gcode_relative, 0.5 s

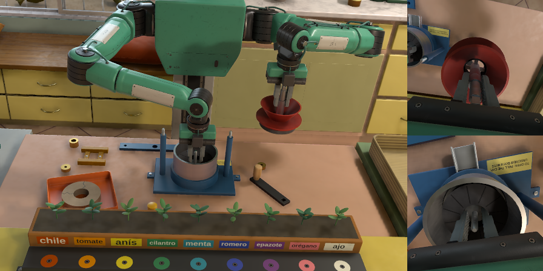R 571 -4 856, 0 0 -100, -1 100 0, 24. L 551 244 1068, -1 0 -100, 0 100 0, 22. Base. Camera 1823 -74 1791, -83 6 -56, 3 100 6

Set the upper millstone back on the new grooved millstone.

T1 G91 G1 X-0.3 Y-0.3 Z5.0 A0.2 B-0.1 C0.0 S13.7
T2 G91 G1 X0.0 Y0.0 Z0.0 A0.0 B0.0 C0.0 S0.0
